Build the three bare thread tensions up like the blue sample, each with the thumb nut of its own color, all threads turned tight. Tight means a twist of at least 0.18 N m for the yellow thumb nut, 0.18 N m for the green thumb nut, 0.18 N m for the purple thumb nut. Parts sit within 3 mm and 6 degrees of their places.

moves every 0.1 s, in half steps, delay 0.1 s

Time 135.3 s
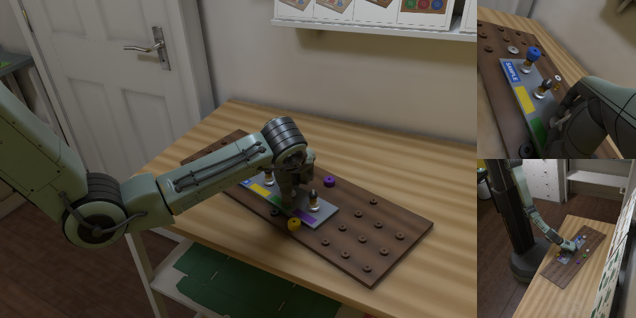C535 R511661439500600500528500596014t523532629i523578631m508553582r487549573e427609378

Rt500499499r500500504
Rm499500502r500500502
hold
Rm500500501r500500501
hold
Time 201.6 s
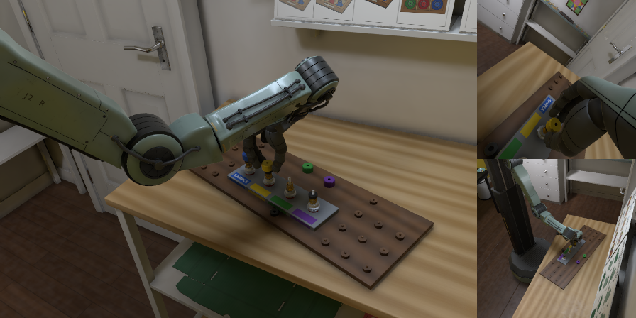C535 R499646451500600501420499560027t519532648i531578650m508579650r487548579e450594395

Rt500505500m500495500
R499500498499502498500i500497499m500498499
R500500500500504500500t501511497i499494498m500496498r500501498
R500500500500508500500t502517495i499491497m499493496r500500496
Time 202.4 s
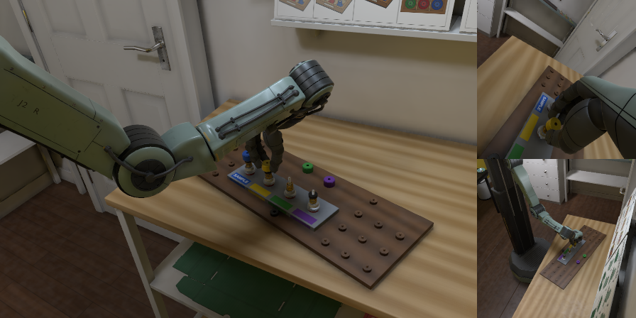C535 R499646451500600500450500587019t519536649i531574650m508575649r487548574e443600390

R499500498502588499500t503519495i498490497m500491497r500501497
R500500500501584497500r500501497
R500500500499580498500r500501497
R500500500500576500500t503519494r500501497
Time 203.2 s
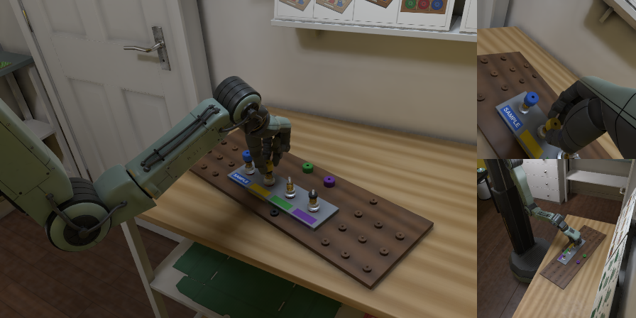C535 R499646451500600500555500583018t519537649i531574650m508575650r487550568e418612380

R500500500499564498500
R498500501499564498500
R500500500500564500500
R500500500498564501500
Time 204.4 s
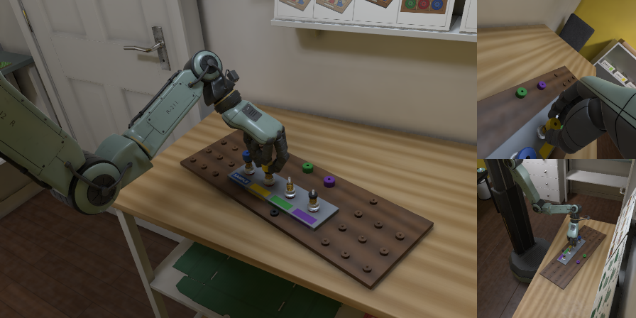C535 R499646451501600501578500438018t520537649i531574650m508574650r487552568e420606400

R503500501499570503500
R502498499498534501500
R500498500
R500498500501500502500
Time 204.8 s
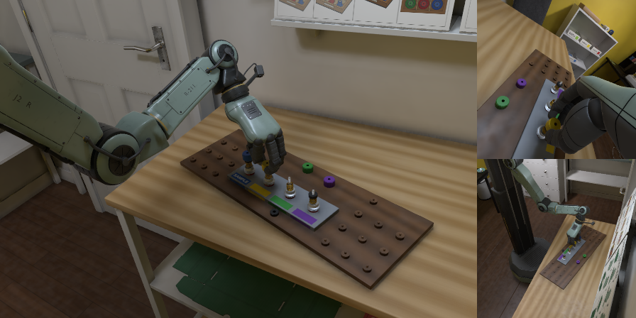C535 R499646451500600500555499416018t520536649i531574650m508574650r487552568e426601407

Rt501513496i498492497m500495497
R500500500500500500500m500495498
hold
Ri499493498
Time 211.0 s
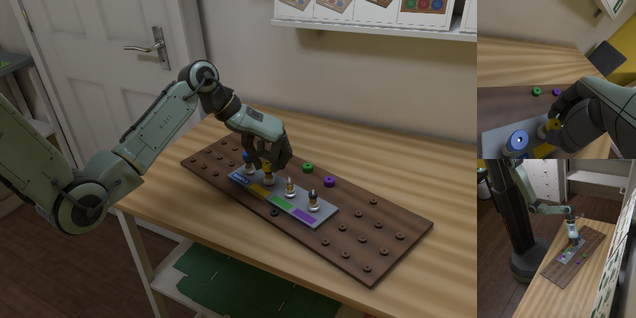C535 R499646452500600500598500481018t519537649i531573650m508574650r486552567e414611389

R500500500498584501500
R500500500498584501500
R499498498498570501500
R499498498498538501500
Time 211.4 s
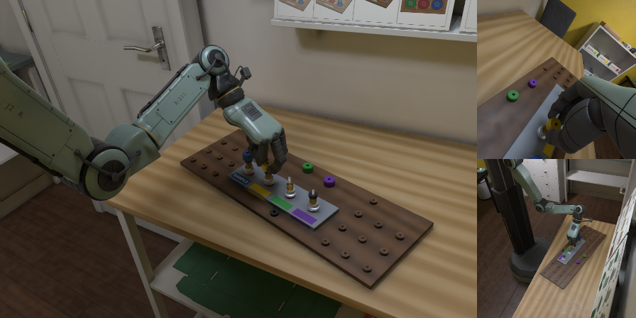C535 R499647452501600500568500426018t519537649i531573650m508574650r486552567e423604404

hold
hold
Rt503516495i498490497m500493497
Rt501507498i499496499m500497499
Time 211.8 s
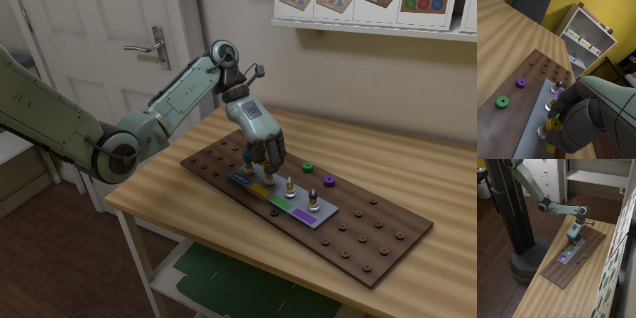C535 R499646452500600500554500416018t519537649i531573650m508574649r486552567e427601408

R499500498501496502500t499500500i500501500m500501500
Rt500499500
R500500500500496500500m500501500
R500500500500490500500i500501500m500501500
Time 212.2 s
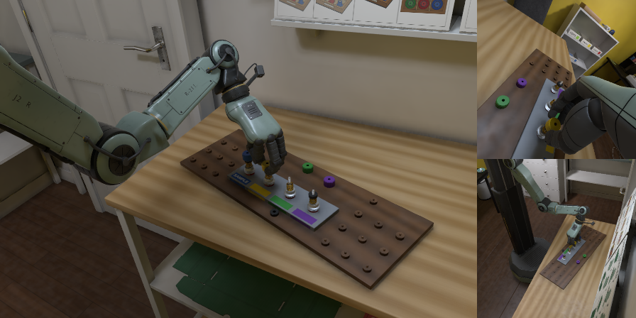C535 R499646451500600500555500417022t519534649i532575651m508576650r486552567e426601407

R500500500500462500500t500499500i500502500m500502500
R500500500502432499500t499496500i499506500m500505500r500499502
R499498498502418499500m500505500r501497507
R499498498502418499500t500498500i499503500m500503500r501497508
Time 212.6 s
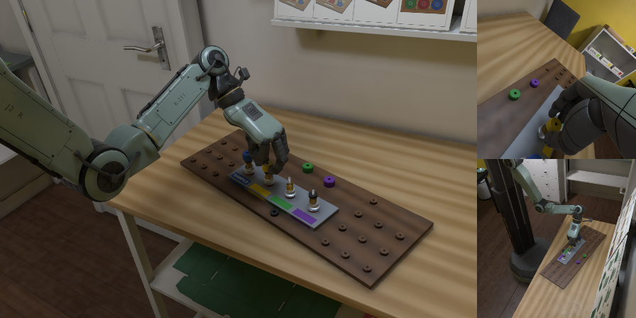C535 R499646451499600500585500448030t519531649i531581651m508580650r486550570e419607398

R500500500502418499500t500501500i500500499m501500500r500498508
R500500500502422499500r500499505
R500500500502426499500m500499500r500500503
R502498499502428499500r500500502
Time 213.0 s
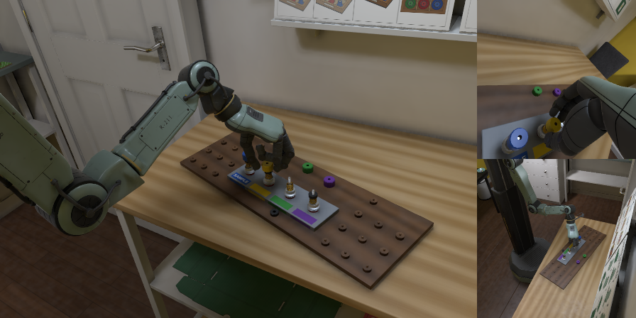C535 R499647451499600499600501497029t519532649i531580650m509580650r486548578e414611388

R501498497502432499500
R500500500502436499500
R500500500502436499500
R502500499503436501500
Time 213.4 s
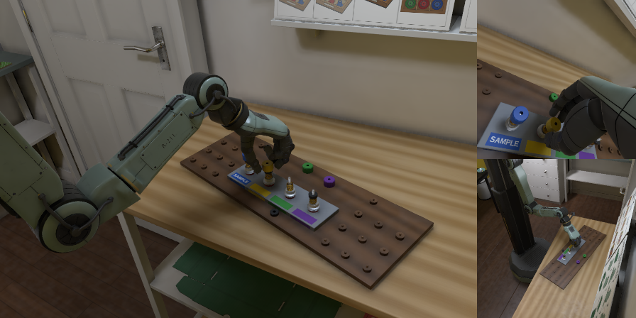C535 R499646451500600499589500546029t519532649i531580650m508580650r486548579e411613381

R502500499501438502500
R502498499500438500500
R500498500502434499500
R500500500501432502500
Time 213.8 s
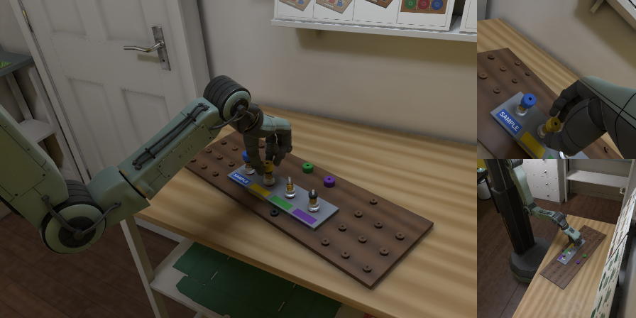C535 R499646451500600499557500582029t519532649i531580650m508580650r486548580e415613379

R502500499501430502500
R503500501501426502500
R503500501500422500500
R502500499498418501500
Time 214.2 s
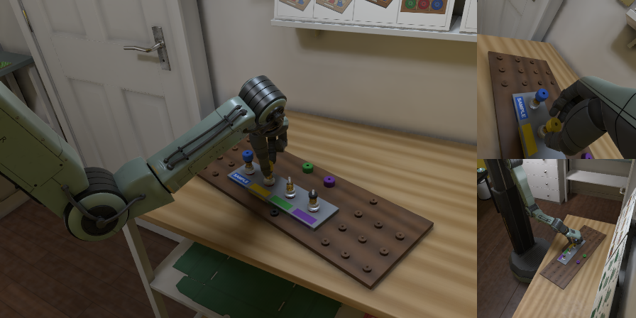C535 R499647451500600500505500600029t519532649i531580650m508580650r486548580e426609382

R500500500498414501500
R501498502499412503500
R500498500499412503500
R500498500498418501500t500502500m500499500
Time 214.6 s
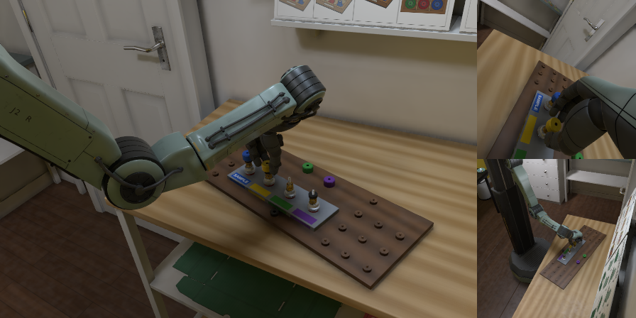C535 R499647451500600501437500577029t519532649i531580650m508580650r486548580e446597392

R500498500498446501500t500506500i500496500m500495500
hold
Rt500506500i500496500m500495500
R500500500500504500500t500500499i500496500m501500500
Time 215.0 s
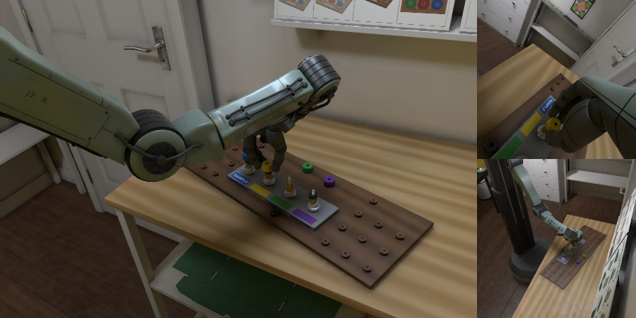C535 R499646451500600500420500560022t519535649i531577650m508576650r486548580e452592396

Ri500496500
R498500501500508500500t501505499i499500500m500498499
R500500500499536498500t502513497i499498499m499494498r500500498
R499500498499568498500t502515497i499497499m499494498r500500496
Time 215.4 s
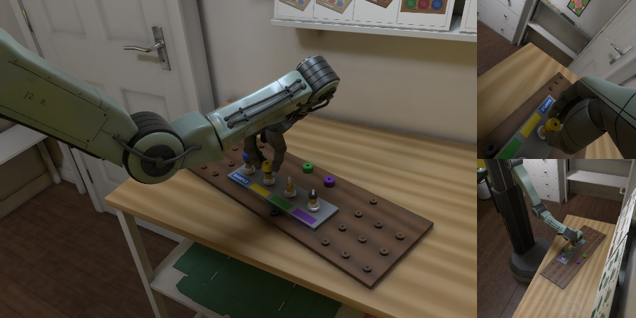C535 R499646451500600500425500566021t519535649i531575650m509576650r486548579e451593396

R499500498500584500500t501515496i499495498m500494498
R497500499500588500500t501516496i499493498m500493497r500500496
R498500501500586500500t502518495i499492498m500491497r500500497
R498500501502584499500t503520494i499491497m499490496r500500497
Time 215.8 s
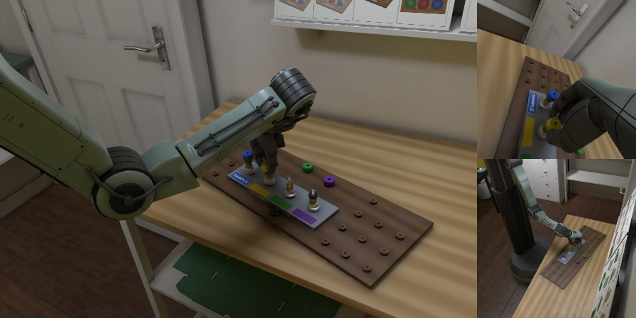C535 R499646451500600499477501597019t518538649i531576650m508576650r486548574e438603387

R498500501502580499500r500501497
R498500501502574499500r500501497
R498500501499570498500r500501497
R498500501499568498500
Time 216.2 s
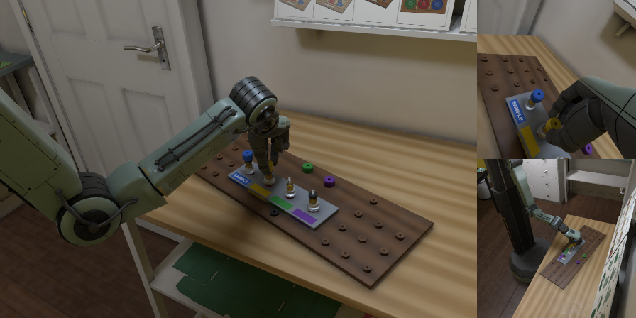C535 R499646451499600500535500594018t519538649i531575649m508575650r486549570e423610381

R499500503499566498500t502520494r500501498
R499500503499566498500
R500500500501564497500
R500500500499564498500r500502499
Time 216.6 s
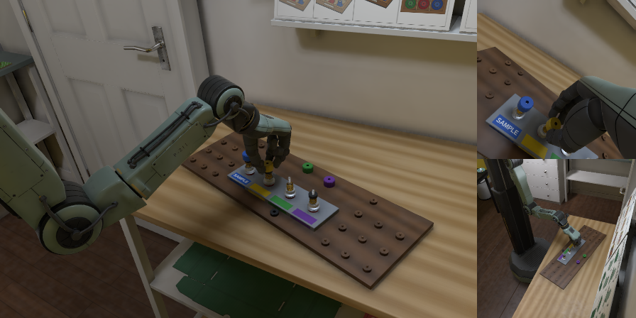C535 R499646451499600500576501565018t518538649i531575649m508575650r486550568e414613379

R501500502499564498500
R501500502500564500500
R501500502500566500500
R501500502499570498500
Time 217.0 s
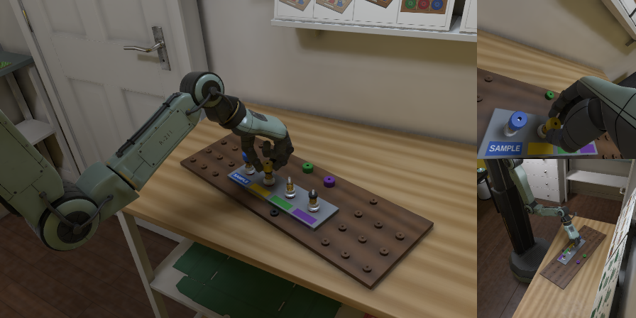C535 R499647451500600501598500522018t518538649i531575649m508575650r486552567e411613381

R501500502497572499500
R501500502498576501500
R503500501498580501500
R503500501498584501500
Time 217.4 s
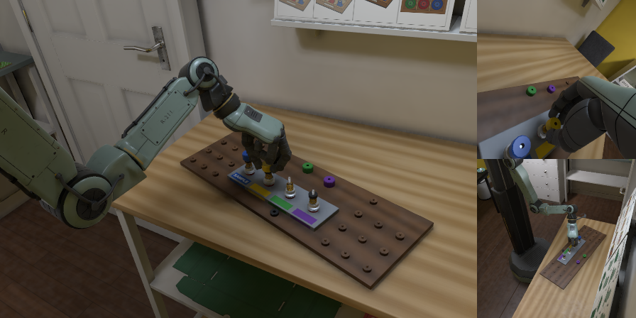C535 R499647451500600500594500466018t518538649i531575649m508575650r486552567e415610391

R502500499498584501500
R502500499498582501500
R502500499498556501500
R502498499498522501500
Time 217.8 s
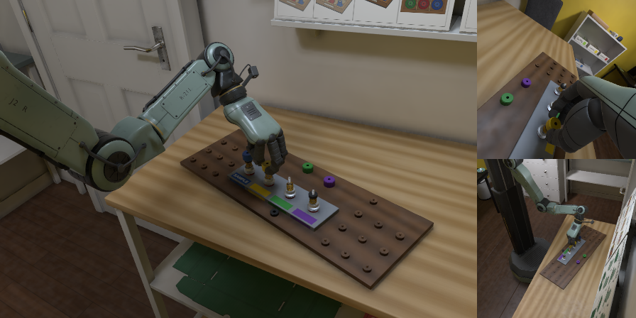C535 R499647452501600500556500417018t518538649i531575649m508575650r486552567e426601407

R501498497
hold
Rt502517495i498493498m500492497
Rt501507498i499497499m500497499
Rt500499500i501500500m500501500
R501500497501498502500i500501500
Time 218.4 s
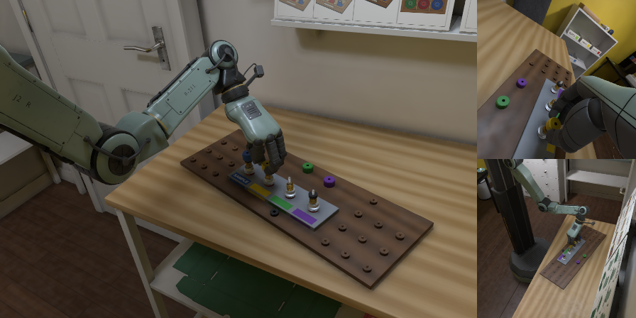C535 R499646452501600500555500416019t518537649i531575649m508575650r486552567e426601407

Ri500501500m500501500
R500500500500498500500t500501500i500501500m500501500
R500500500500494500500t500499500i500503500m500503500
R500502500500468500500t500497499i500503500m500503500
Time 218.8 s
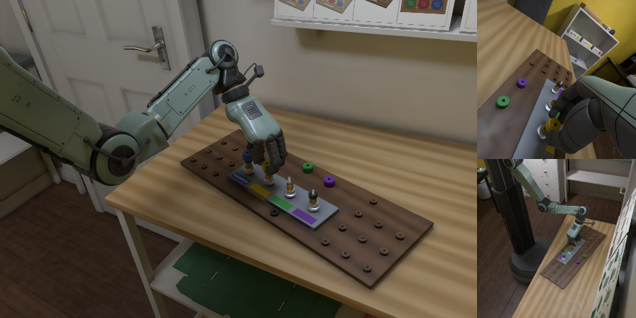C535 R499646451500600500556500417023t518535649i531576649m508577650r486552567e426601407

R499502498500436500500i500502500
R499500498500418500500i500499500r500499501
R499498498500416500500t501499500i500500501r500498506
R499500498500418500500i500501500m500501500r500497508
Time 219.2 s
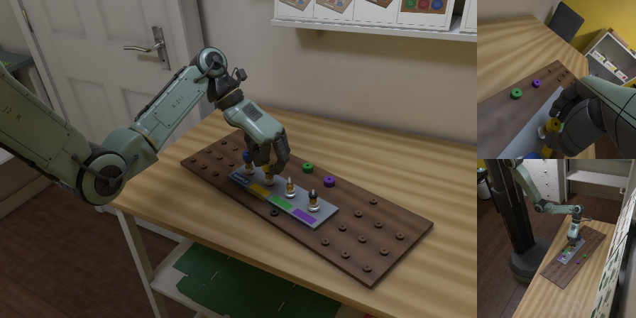C535 R499647451500600500584500446028t518532648i531579649m508579650r486552567e420607398

R500500500502422499500i500501500r500497508
R500500500502424499500r500499506
R500500500502428499500i500501500r500500504
R500500500502432499500
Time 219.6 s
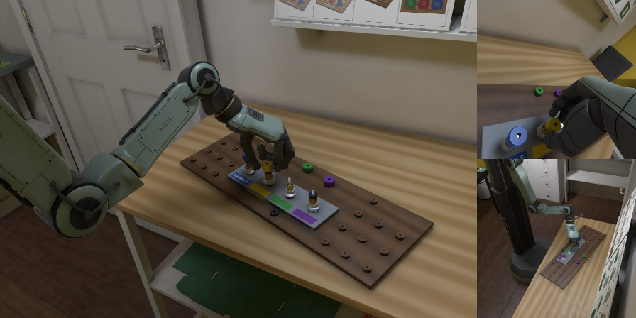C535 R499647451500600499600500502029t519531648i531579650m508580650r486548577e413612386

R500500500503434501500t501501500
R500500500503436501500
R502500499502438499500
R501500497500436500500
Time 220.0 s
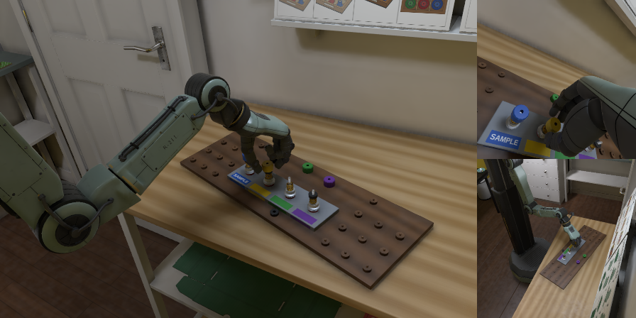C535 R499646451500600500583500555029t520532648i531580650m508580650r486549579e412613379

R500500500501436502500
R501500502501434502500
R502500499501434502500
R502500499501430502500
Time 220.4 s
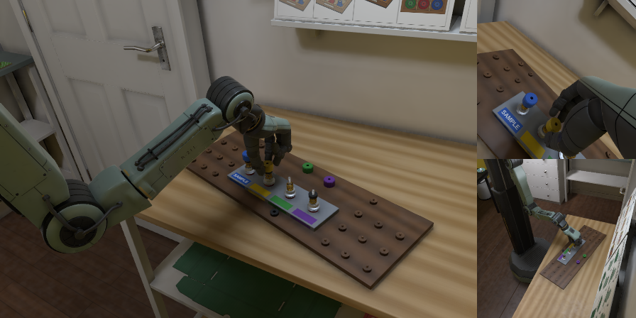C535 R499647451500600499552500585029t520532648i531580650m508580650r486549579e417612380

R500500500500426500500
R500498500500424500500
R502498499499420503500
R503500501499416503500
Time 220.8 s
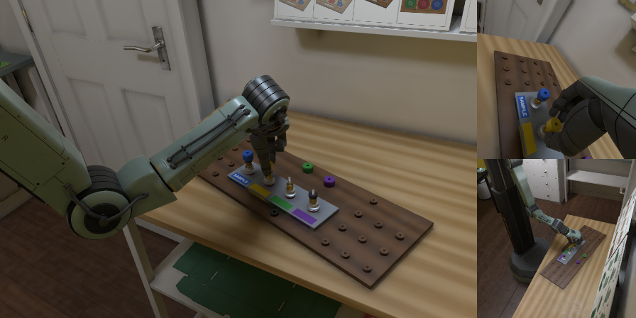C535 R499647451501600500500500600029t520532648i531580650m508580650r486549579e429608383

R503500501498414501500
R500500500498414501500
R498498501499426503500
R498496501499458503500
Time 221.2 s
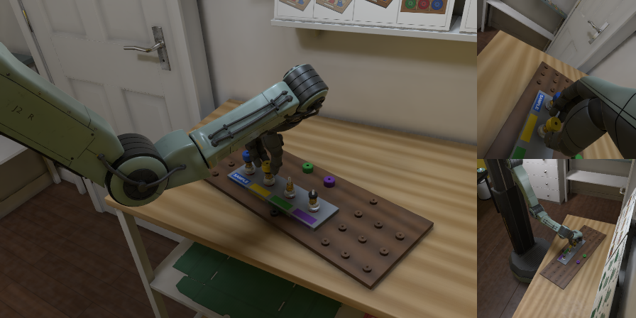C535 R499647451501600500439500579029t520532648i531580650m508580650r486549579e445598391

hold
hold
Rt500501500i500499500m500498500
Rt500504500i500496500m500495500
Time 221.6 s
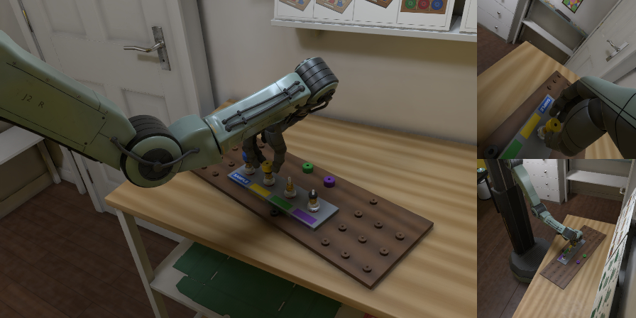C535 R499646451499600500426499567029t520532648i531580650m508580650r486549579e450594395

hold
Rt500504500i500496500m500495500
Rt500498500i500496500m500495500
Ri500496500m500500499
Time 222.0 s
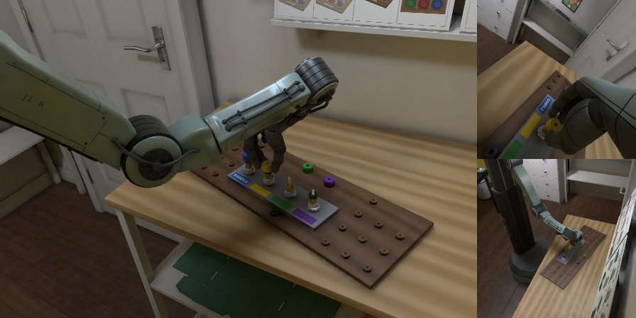C535 R499646451499600500426500567022t520535649i531576650m508576650r486549579e450594395

Rt500501500i499500500m500498499
Rt501514497i499495498m500493497r500500499
Rt502523494i498491497m500488496r500500496
Ri498490497
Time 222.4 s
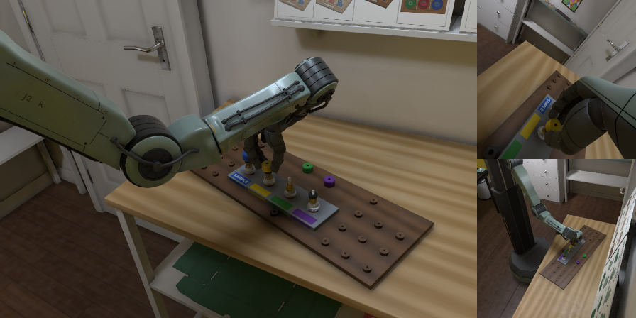C535 R499646451499600500426500567020t520535649i531574650m508574650r486549579e450594395

R500500500500510500500r500500496
R500500500499542498500t501520494m499489495r500500497
R500502500499574498500t501522493i499490497m499488495r500500497
R500502500502586499500t502524491i499488496m499487494r500501497
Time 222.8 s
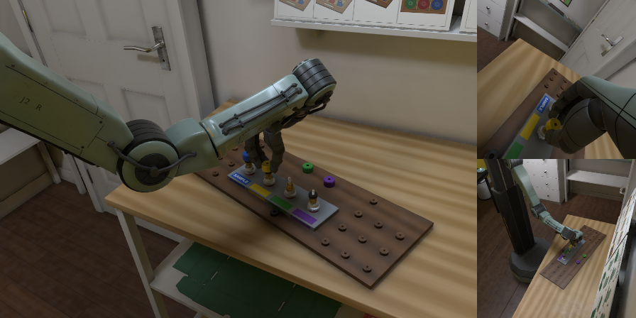C535 R499646451500600499436500577018t520536649i530574650m508574650r486549574e447597392

R500500500502588499500t502527490i498487495m499486493r500501497
R500500500500586500500t503528489i497487495m499485493r500501497
R500500500500582500500t503528490r500501497
R500500500501578497500
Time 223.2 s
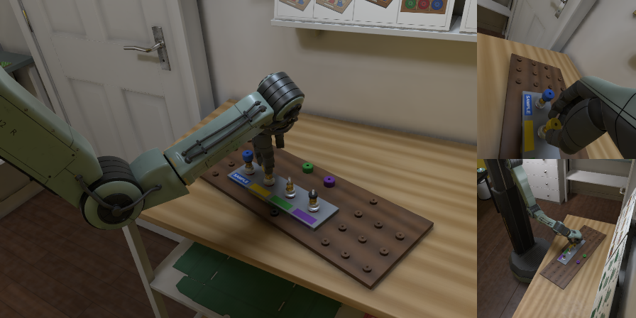C535 R499647451499600499503501600017t520537648i531573649m507574649r486550569e427609382

R500500500501572497500
R502500499500568500500r500501499
R502500499500566500500
R500500500499564498500
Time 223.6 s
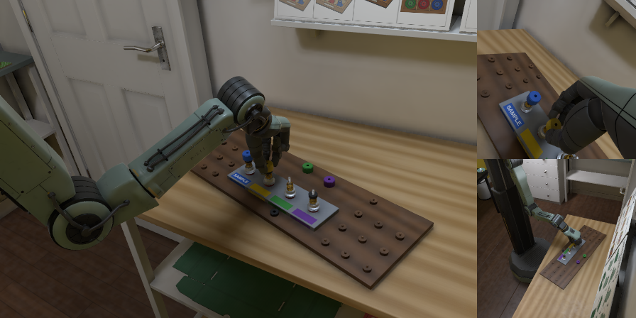C535 R499647451499600500549500587017t520537648i530574649m507573649r486551568e418612380

R500500500499564498500t502525491i498488496m500487494
R502500499500564500500t502524492m500487495
R501500497500564500500t502519494i499491497m501489496
R501500497499564498500
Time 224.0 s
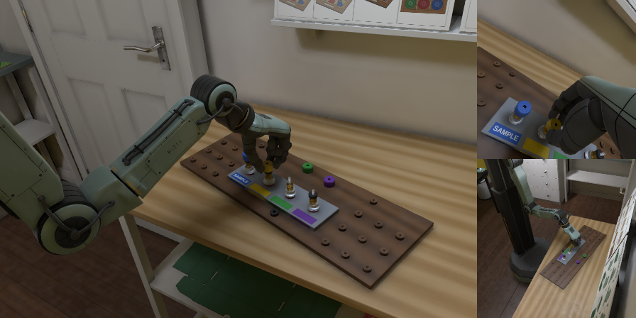C535 R499647452500600500584500554017t519537648i530573649m507574650r486551567e412613380

R501500497499564498500t503520494m500488495
R499500498498566501500
R501500497498570501500t504521493i498491497m499487494
R501502497498574501500t505524492i498489497m499485494
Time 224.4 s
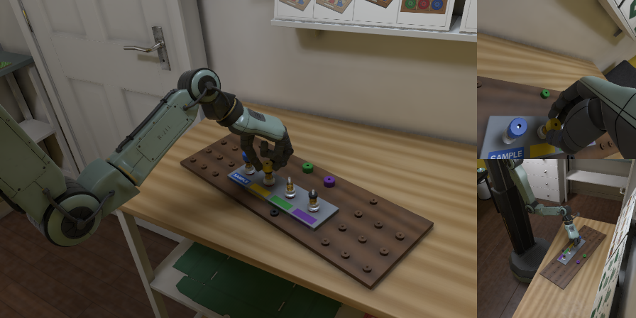C535 R499647452500600500600500508018t518537648i531573649m509575650r486551567e412612384

R499500498500574500500t506528490i498488496m499484493
R499500498500568500500t506529490
R499500498498558501500m498483492
R499500498499546503500t508528490
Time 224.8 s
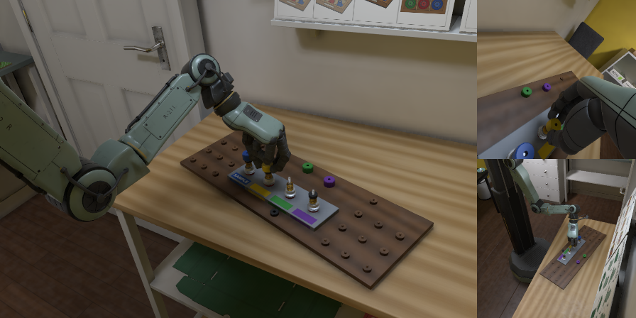C535 R499647452501600501590499456017t516537648i532572649m509575650r486551567e417609395

R498500497499534503500
Rt510529490
R498500497498506501500
Rt512529490m499482492
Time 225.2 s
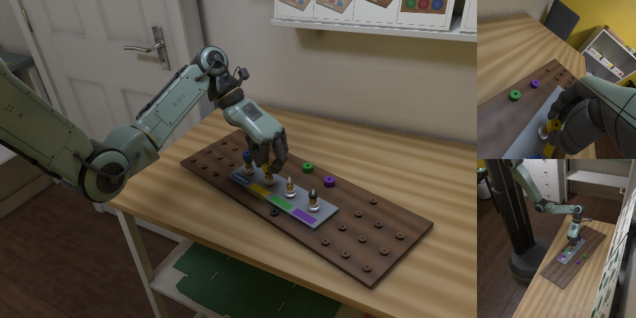C535 R499647452500600500576500435017t514537648i532571649m508575650r486551567e421605401

hold
R498500497501510502500t513529489
R498500497501538502500
R498500497501554502500
